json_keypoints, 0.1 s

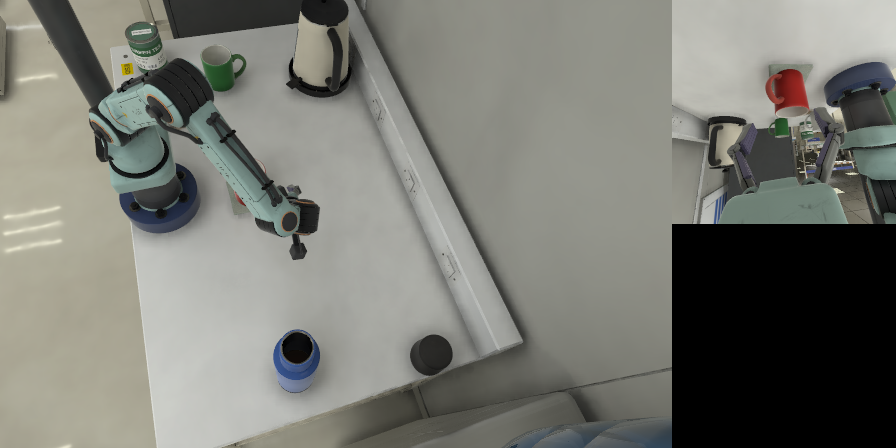R 234 -146 152, -11 66 -74, -96 -27 -9, 73. Camera 156 -587 907, 22 41 -88, 95 -30 9
{"arm": {"points": [248.1, -225.3, 241.6, 278.7, -133.9, 156.5, 190.0, -159.0, 148.0]}}

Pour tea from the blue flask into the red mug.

{"arm": {"points": [203.5, -272.5, 248.7, 264.5, -185.2, 175.8, 170.0, -179.4, 165.8]}}
